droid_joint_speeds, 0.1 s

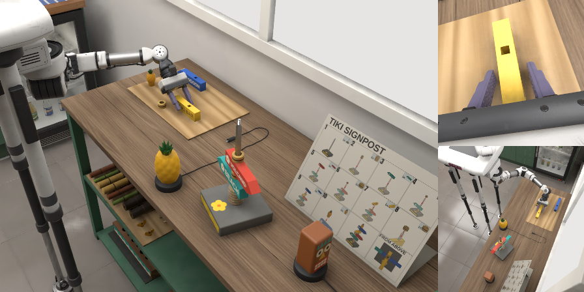R joints -68 70 90 96 67 72 68, 735 1 35, 0 -72 -69, -100 0 0, 50. Torso joints 670. Base. Camera -100 -1319 1035, 48 63 -61, 80 -60 1

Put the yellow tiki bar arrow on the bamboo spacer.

[0.00, 0.00, 0.00, 0.00, 0.00, 0.00, 0.00, 0.54, 0.000, 0.000, 0.000, 0.00]
